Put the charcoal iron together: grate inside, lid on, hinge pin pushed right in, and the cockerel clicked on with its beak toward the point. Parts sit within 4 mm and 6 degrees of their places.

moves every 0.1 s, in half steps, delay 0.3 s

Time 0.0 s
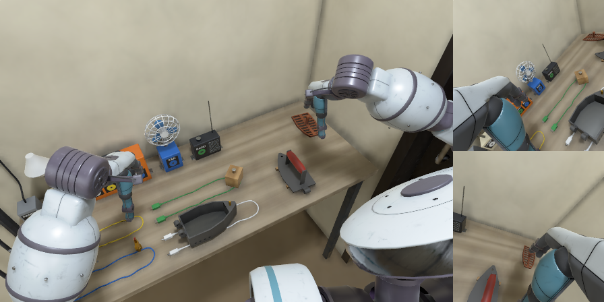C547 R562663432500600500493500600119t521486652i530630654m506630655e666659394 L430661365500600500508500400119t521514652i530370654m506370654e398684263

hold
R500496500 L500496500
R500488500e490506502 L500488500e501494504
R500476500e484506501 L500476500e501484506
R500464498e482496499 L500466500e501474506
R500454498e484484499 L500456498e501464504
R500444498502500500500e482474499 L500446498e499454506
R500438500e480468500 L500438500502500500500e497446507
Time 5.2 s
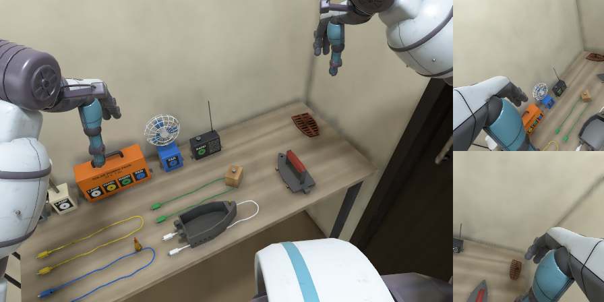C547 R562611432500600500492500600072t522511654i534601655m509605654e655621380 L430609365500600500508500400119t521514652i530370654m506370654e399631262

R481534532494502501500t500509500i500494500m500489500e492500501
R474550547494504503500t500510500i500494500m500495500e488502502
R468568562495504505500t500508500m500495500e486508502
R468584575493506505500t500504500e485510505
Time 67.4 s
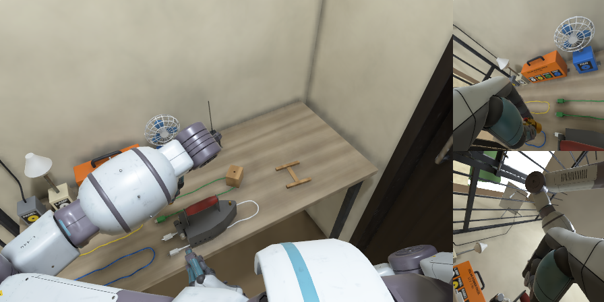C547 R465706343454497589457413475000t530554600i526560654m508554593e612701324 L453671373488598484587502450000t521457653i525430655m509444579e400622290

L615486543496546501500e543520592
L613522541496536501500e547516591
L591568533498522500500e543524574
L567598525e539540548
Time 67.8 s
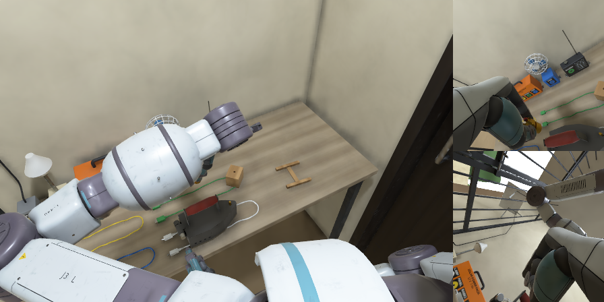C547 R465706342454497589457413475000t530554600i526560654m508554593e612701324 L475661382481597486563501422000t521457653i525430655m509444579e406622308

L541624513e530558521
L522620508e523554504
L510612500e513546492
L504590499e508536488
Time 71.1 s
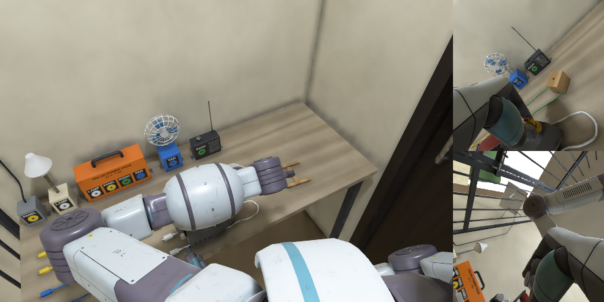C547 R465706343454497589457413475000t530554600i526560654m508554593e612701324 L491704388474596491557508418000t522457653i524430655m509444579e419641318

L500500500499504496500
L498502500497506492500
L496508501
L498514500
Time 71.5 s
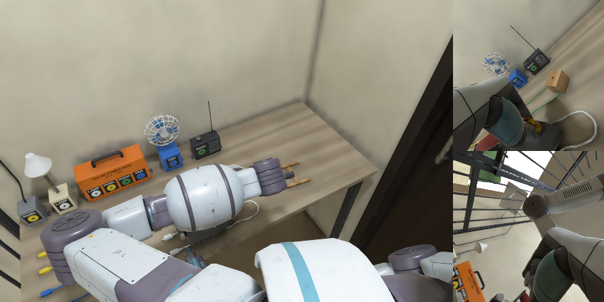C547 R465706343454497589457413475000t530554600i526560654m508554593e612701324 L491705388474596491556508418000t522457653i524430655m509444579e418641318

L500516500
L500520500e500502502
L500524500
L500524498
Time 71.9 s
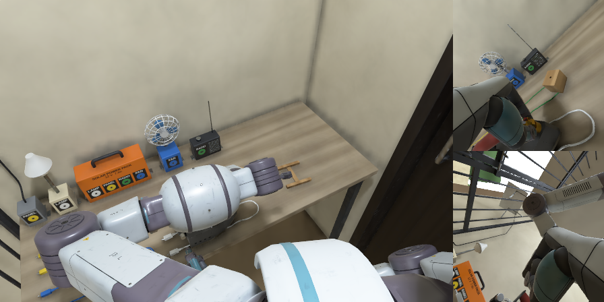C547 R465706342454497589457413475000t530554600i526560654m508554593e612701324 L491706388477597491555505416000t521457653i524430655m509444579e417641316

L498524498
L498520498
L498512498
L498504498
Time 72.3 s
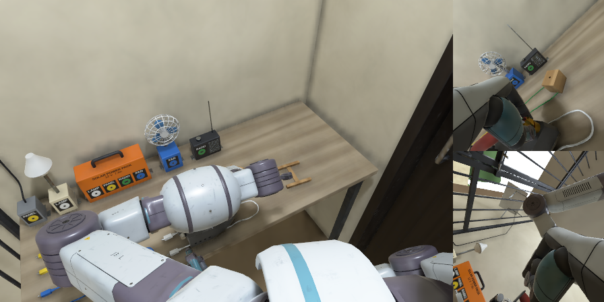C547 R465706342454497589457413475000t530554600i526560654m508554593e612701324 L491707389477597491555506417000t520457652i524430655m509444579e417641317

L500498498
R500498502 L500492498
L500492498
L500492500t501490498
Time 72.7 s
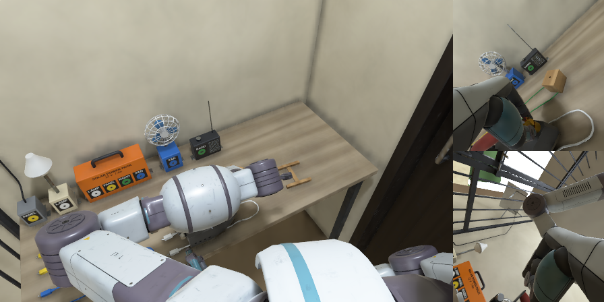C547 R465706342454497589457413475000t530554600i526560654m508554593e612701324 L491706388477597491555505416000t521457653i524430655m509444579e417641317

hold
hold
L500500500
hold
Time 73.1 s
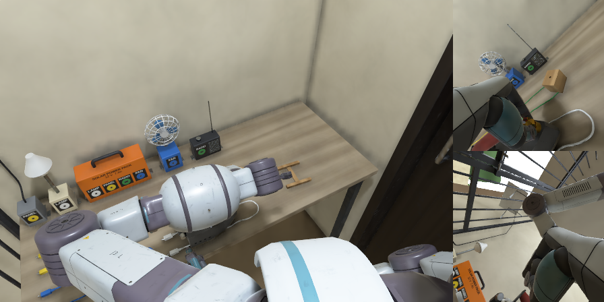C547 R465706343454497589457413475000t530554600i526560654m508554593e612701324 L490706388477597490555505416000t522457653i524430655m509444579e417640317

hold
hold
hold
Lt500489497
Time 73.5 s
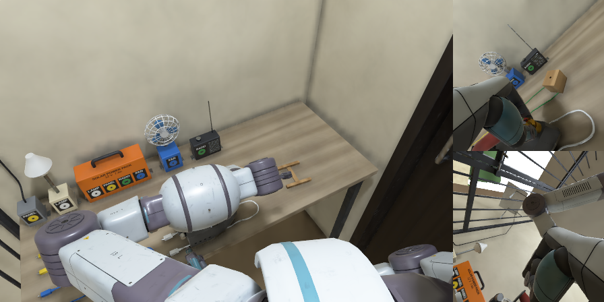C547 R465706343454497589457413475000t530554600i526560654m508554593e612701324 L490706388477597491555505416000t522457653i524430655m509444579e417640317

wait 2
Lt500490497i502510497
Lt500495499i501505499
Lt500501500i499500500
Li500499500
Lt500501500
Li500499500
Lt500501500i499499500
Lt500505499i499494499m500500501
Lt500508499i499490499m500502505
Lt500507500m500504507
Lt500503500m500500507
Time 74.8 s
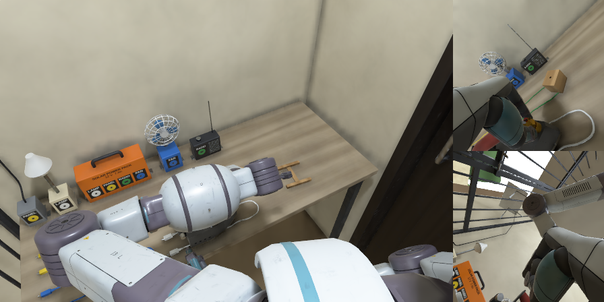C547 R465706342454497589457413475000t530554600i526560654m508554593e612701324 L490706388477597491555505416004t521460654i524428655m509444579e417640317

Lm500500504
Lm500500503
L500488500m500500503
L500470500m500500503
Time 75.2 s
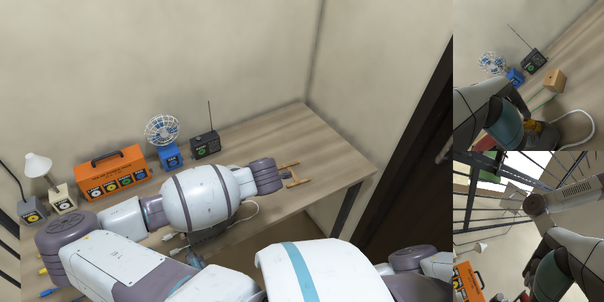C547 R465706343454497589457413475000t530554600i526560654m508554593e612701324 L490706388477597491555505416014t521466653i523418654m509446587e417640317

L502434498m500500503
L506400491m500500503e492464514
L509394484e493462516
L511414480m500499502e498472514
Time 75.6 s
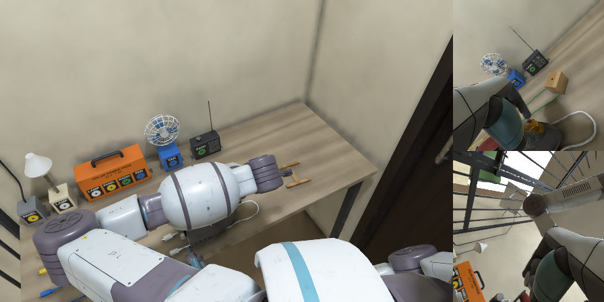C547 R465706343454497589457413475000t530554600i526560654m508554593e612701324 L490699388477597491555505416014t521466653i523418654m509447590e416638317

L512436478e500482514
L515442479e500466520
L515440479e497434531
L513434479e494404536
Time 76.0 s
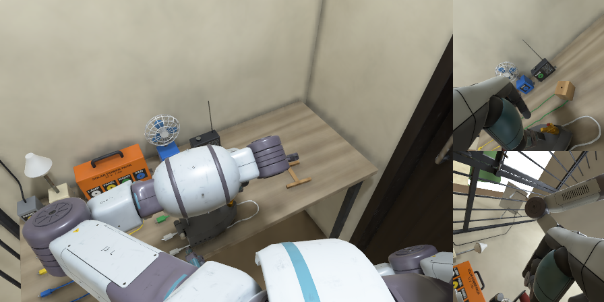C547 R465706342454497589457413475000t530554600i526560654m508554593e612701324 L493681384477597491555505416014t521466653i523418654m509446593e415632319

L512432478e496396533
L511436480e499406527
L506448487e501428518
L503466493e500456510
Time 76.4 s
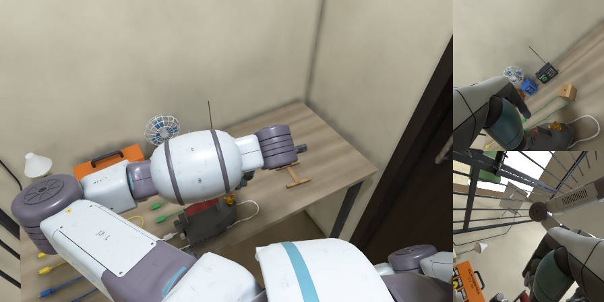C547 R465706343454497589457413475000t530554600i526560654m508554593e612701324 L496668380477597491554505416014t521466653i523418654m509446593e414616326

L500482500e501480506
hold
hold
L500500500
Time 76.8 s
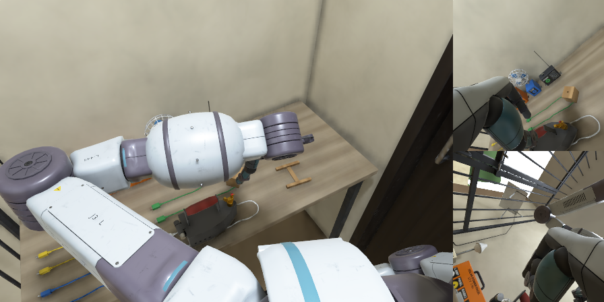C547 R465706342454497589457413475000t530554600i526560654m508554593e612701324 L497660378477597491555505416014t521466653i523418654m509446593e414605328

hold
hold
hold
hold
